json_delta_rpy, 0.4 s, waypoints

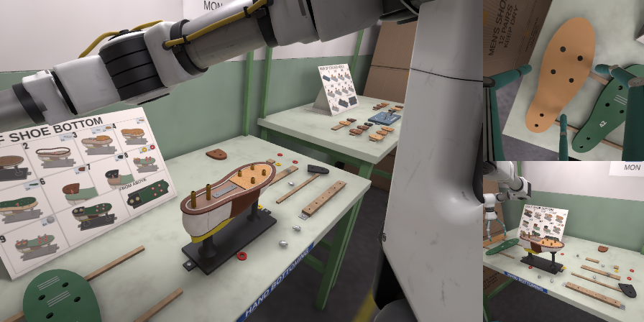R 586 -10 43, 0 0 -100, -62 -78 0, 133, tips 0 -73 200, 63 36 200, -63 36 199. Base. Camera 155 120 482, 10 -89 -45, -99 -14 5

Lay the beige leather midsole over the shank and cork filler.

{"arm": {"position": {"x": 7.0, "y": -11.0, "z": -25.1}, "rotation": {"roll": 0.0, "pitch": 0.2, "yaw": 3.5}, "grip": 0.77, "thumb": {"thumb_x": 0.0, "thumb_y": -0.3, "thumb_z": -0.1}, "index": {"index_x": 0.8, "index_y": 0.9, "index_z": 0.0}, "middle": {"middle_x": -0.8, "middle_y": 0.9, "middle_z": 0.0}}, "base": {"forward": -0.1, "left": 0.0, "turn_left": 0.0}}
